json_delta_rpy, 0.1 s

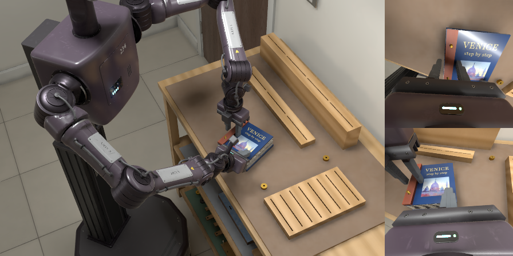R 482 157 75, 25 82 -52, 96 -30 0, 0. L 399 242 74, 0 0 -100, 95 -30 0, 36. Base. Camera 874 -925 1498, -32 59 -74, 90 42 -6

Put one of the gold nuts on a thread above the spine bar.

{"left": {"position": {"x": 0.1, "y": 0.1, "z": 1.1}}}
